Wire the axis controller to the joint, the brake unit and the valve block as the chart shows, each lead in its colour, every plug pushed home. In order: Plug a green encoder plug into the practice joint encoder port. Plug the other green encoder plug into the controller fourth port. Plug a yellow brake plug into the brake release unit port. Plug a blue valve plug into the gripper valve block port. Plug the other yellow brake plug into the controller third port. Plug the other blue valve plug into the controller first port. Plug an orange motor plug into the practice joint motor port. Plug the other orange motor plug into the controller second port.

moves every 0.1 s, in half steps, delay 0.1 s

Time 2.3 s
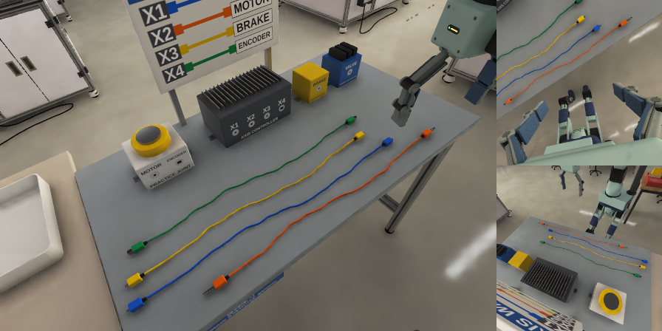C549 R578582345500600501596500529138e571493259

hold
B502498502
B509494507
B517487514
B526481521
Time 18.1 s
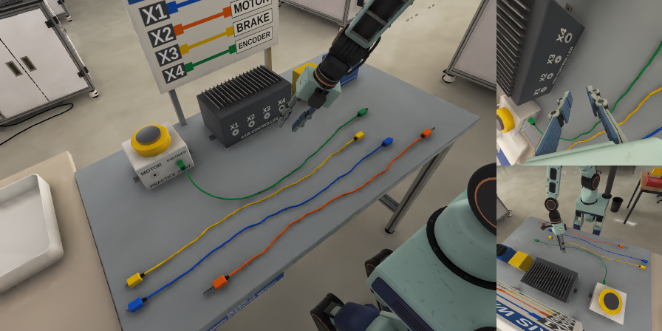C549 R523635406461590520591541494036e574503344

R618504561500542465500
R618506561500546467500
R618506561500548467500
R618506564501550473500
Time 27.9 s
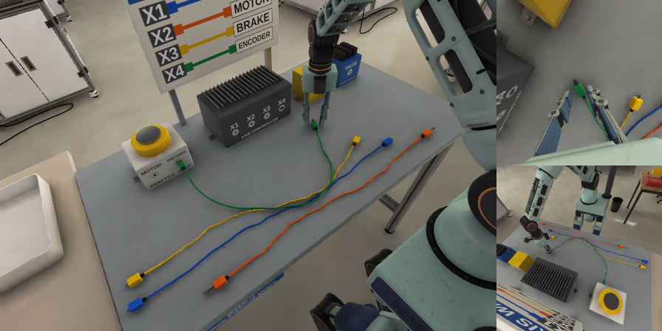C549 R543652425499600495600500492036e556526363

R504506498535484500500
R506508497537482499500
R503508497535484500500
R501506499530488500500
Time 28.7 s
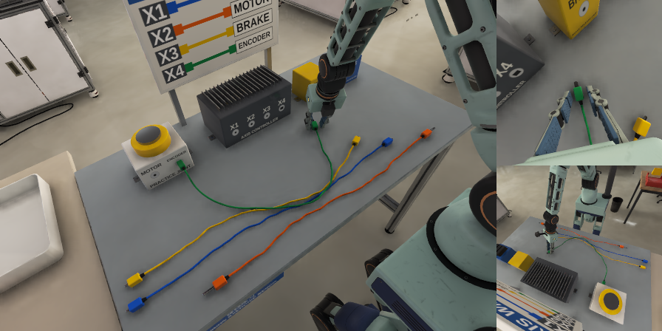C549 R544654424496594534599500511036e556515352

hold
R500500500500500500464
hold
hold
hold
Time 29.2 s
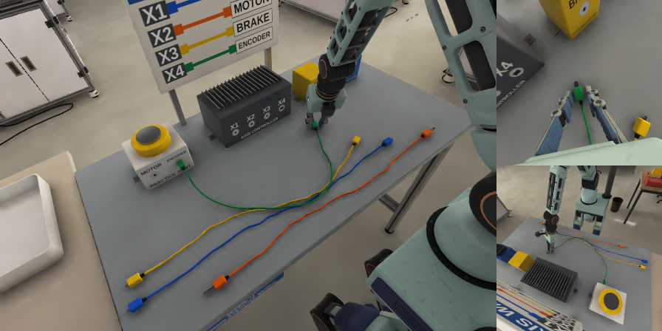C549 R544654424496594534599500511025e556515352

hold
hold
hold
hold
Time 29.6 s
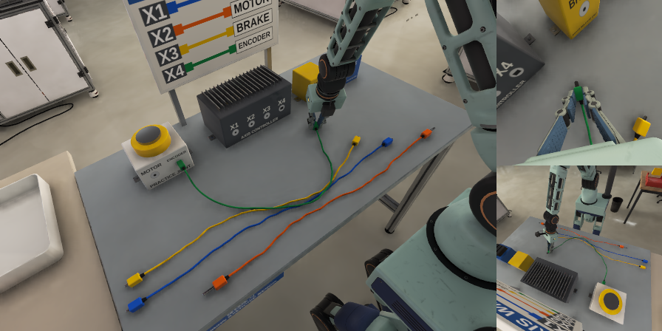C549 R544654424496594534599500511017e556515352

R494484497497492509500
R490466496495484517500
R491454495492480526500
R490454493492480529500e635482514
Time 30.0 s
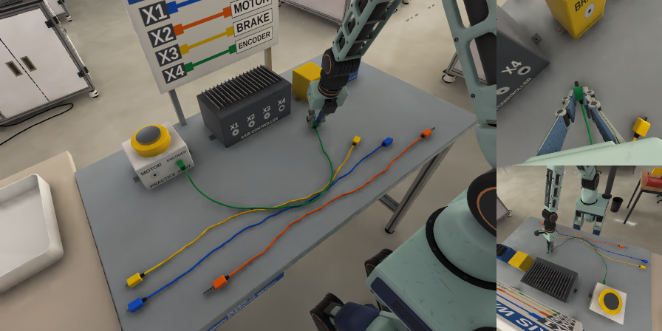C549 R543651424489594533599506516017e564512353

R489454498491478533500e632494511
R484464493489478539500e638516522
R483474495484478546500e648540535
R481484496482480552500e644566542
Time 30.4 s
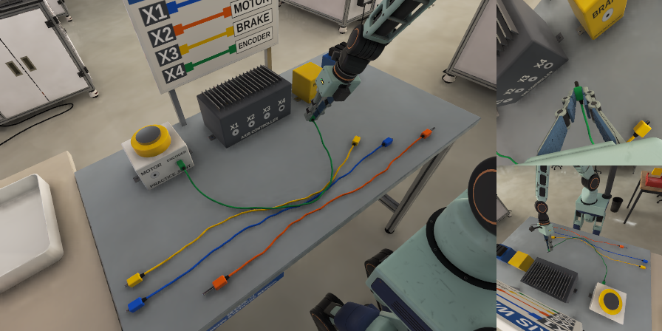C549 R540642422464591523591528530017e591511356

R480490495480482553500e630586543
R480494495478484553500
R483496498476486552500
R486500500476490549500
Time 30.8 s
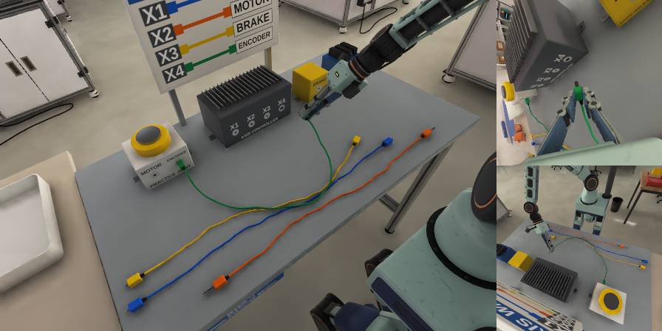C549 R536639421432573503570563534017e617527365

R486504503479492543500
R486506506480494536500
R488508510483496530500
R488510513485496527500
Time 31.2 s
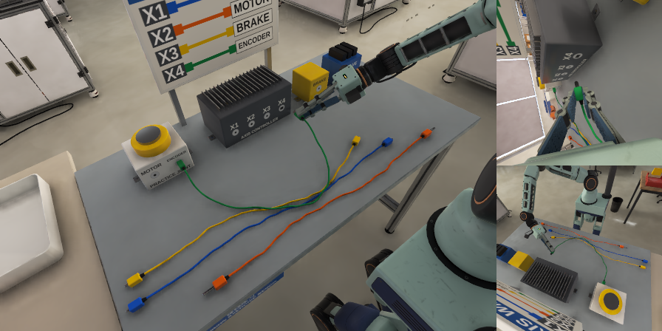C549 R533640422413548488544586525017e628549373

R486512517484496526500
R487514520484498526500
R487514520484498526500
R489512520484498526500
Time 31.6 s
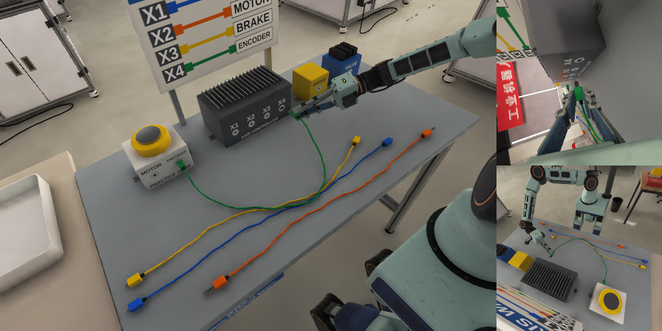C549 R531643425406528480525596515017e627568378

R488512519484498526500
R489512517485498522500
R491510513489498517500
R496506507495500509500
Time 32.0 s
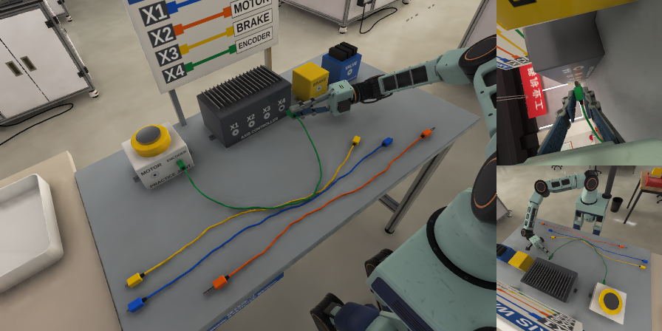C549 R528645429403508476507600504017e621586381

hold
hold
R500498500500500500500
R499500501
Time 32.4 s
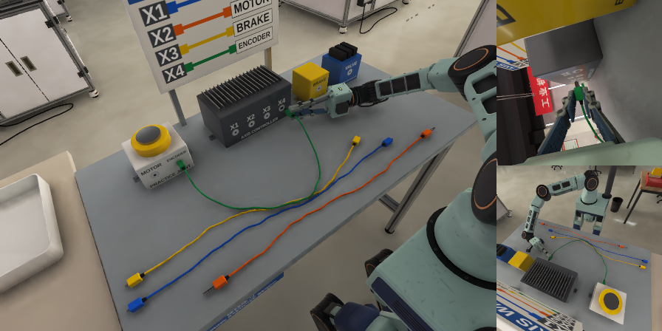C549 R528646430403503476503600502017e620590382

R496504510
R492510517
R491512519
R493510516
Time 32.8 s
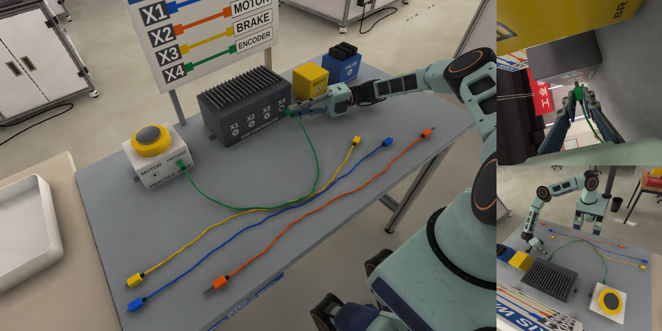C549 R527647432403503475503600502017e617593382

R496506510
hold
hold
hold
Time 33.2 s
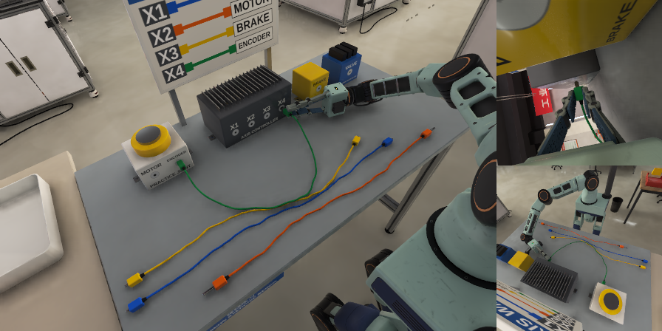C549 R526648434403503476503600502017e614595383

hold
R499500504
R496500507
R495500509
R493500510
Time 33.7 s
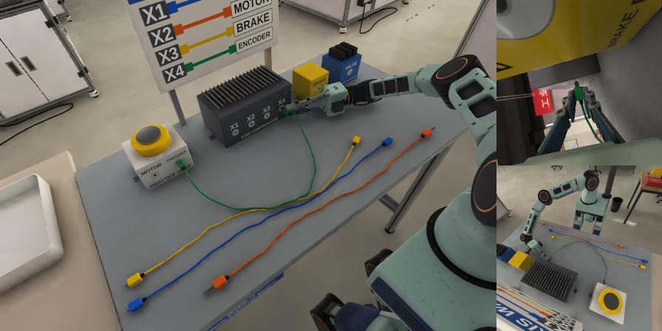C549 R526648435403503475503600502017e613596383

R492500512
R491500513
R489500517
R487500520
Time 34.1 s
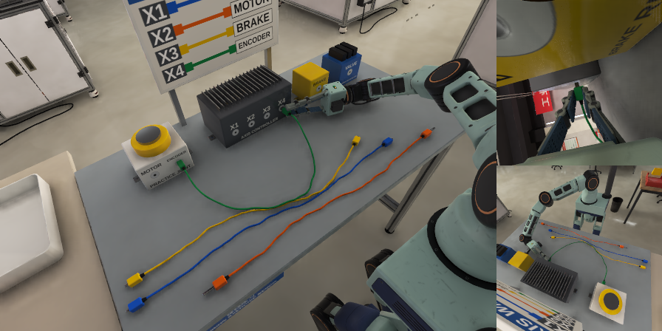C549 R526648436404503473502600501017e610598383

R484500523
R481500526
R477500530
R476500532
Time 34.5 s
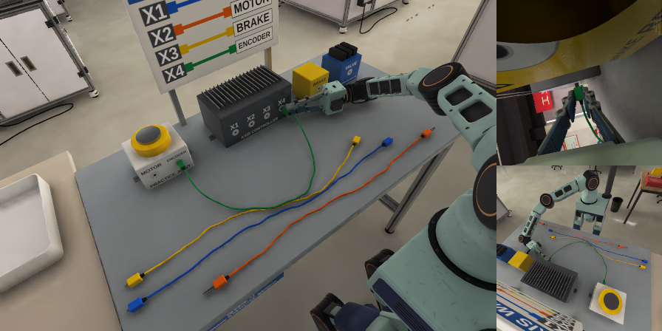C549 R525648437404503473503600501017e607600383

hold
hold
R495500509
R501500499
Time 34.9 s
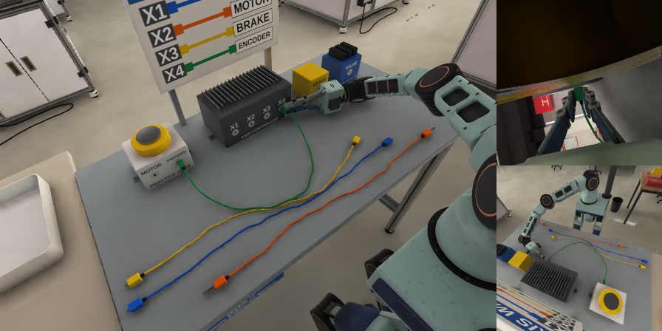C549 R524648438404503473503600502017e605601384

R503498497
R503498497
hold
hold
R503500500500500500519
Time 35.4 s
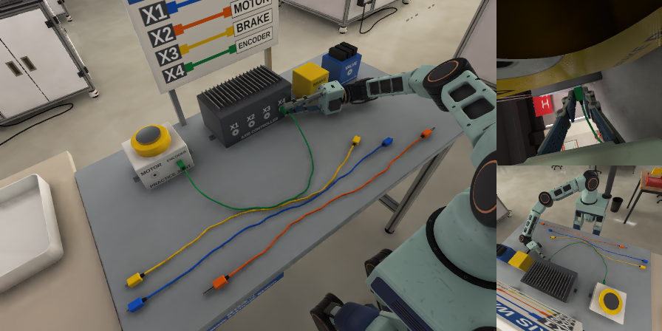C549 R524648438403503476503600502017e609598384

R501500501
hold
hold
hold
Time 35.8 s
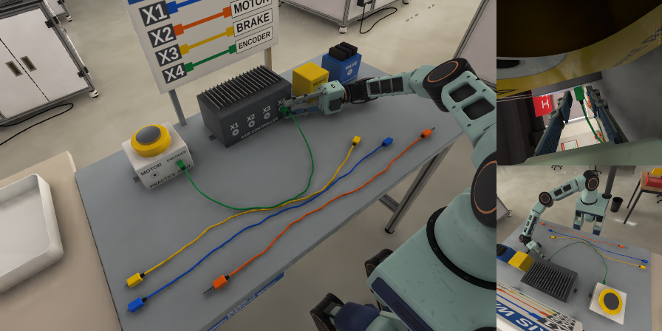C549 R524648438403503476503600502036e609598383

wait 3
R527496501
R555490502
R572478502500502492500
R571470498502502480500
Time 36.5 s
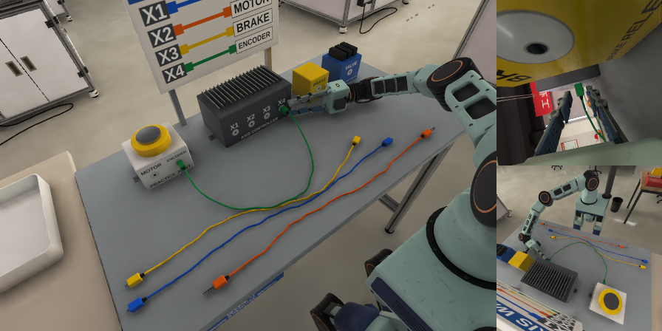C549 R530647438403503476503600502036e612597383

R554460493503504465500
R534456488503506450500
R526456484504506443500
R526460484504506443500
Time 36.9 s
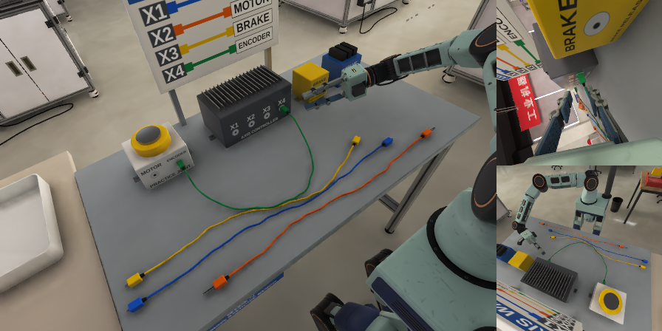C549 R541639437406527480527596502036e624571380

R526472478505506445500
R527482471505506445500
R531494466507508443500
R533502465507510443500
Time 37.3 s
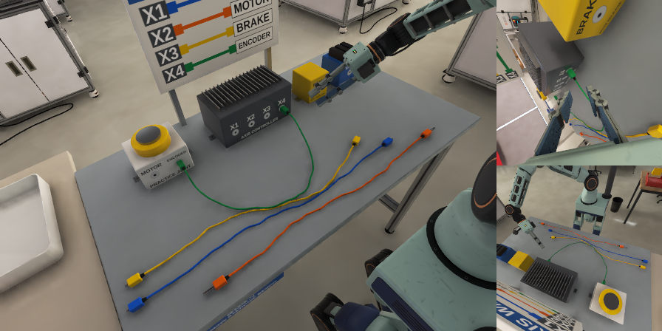C549 R547633432424564487564577503036e618537372

R534504461507512446500
R535504459508516447500
R538506456510520446500
R537506458511522450500
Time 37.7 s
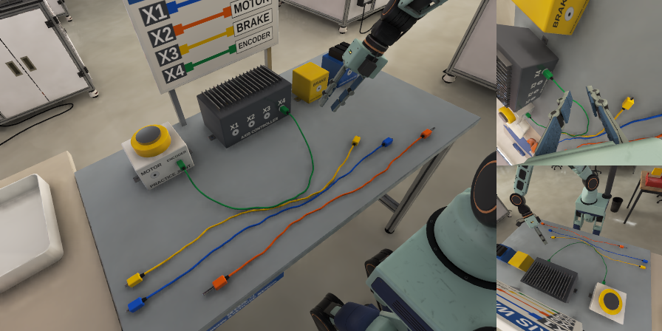C549 R555634423455589498589545498036e603515359

R538508456513528451500
R538510456514534456500
R537510458516538463500
R537510458517540470500e425480449
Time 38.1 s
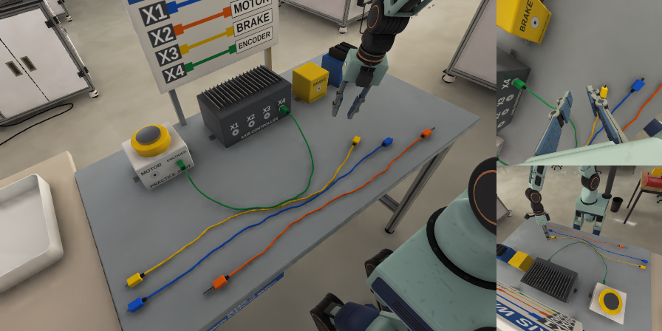C549 R563635414489599513597513480036e584503346

R534510461518540475500e426488456
R529510467518538481500e424496461
R522508477514528485500
R515504487508520488500
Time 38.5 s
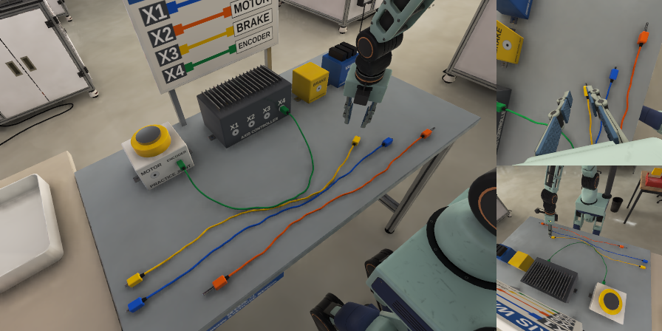C549 R570637406512596526588502453036e569500336

R508502494504510493500
hold
hold
hold
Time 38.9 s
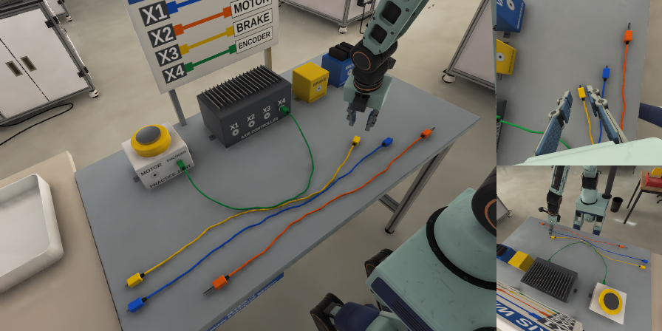C549 R572637404519594529584500446036e562500333

R500528497
R500554497500502500500
R500560497
R500550497
